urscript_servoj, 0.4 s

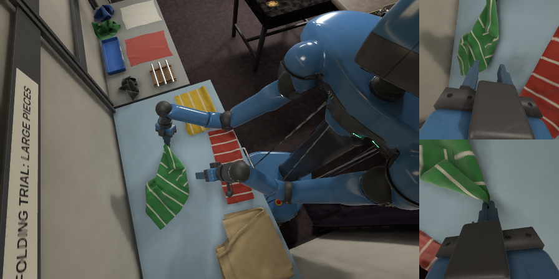R joints 28 34 85 18 -110 -58, 605 -417 855, 25 20 -95, 62 -79 0, 3. L joints -38 24 116 2 -97 -62, 523 -134 958, 51 -43 -74, -81 4 -58, 43. Torso joints 562. Base. Camera 566 88 1826, -16 -38 -91, -89 46 -4
servoj([0.4812, 0.5928, 1.4826, 0.3125, -1.9218, -1.0153]) # right
rq_move(247) # right
servoj([-0.6577, 0.4109, 2.0181, 0.0267, -1.6958, -1.0830]) # left
rq_move(139) # left
set_torso([0.562])
set_base([0.000, 0.000, 0.0000])

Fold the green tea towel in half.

servoj([0.5369, 0.5622, 1.5182, 0.2953, -1.9465, -1.0408]) # right
rq_move(239) # right
set_base([0.000, 0.000, -0.0007])
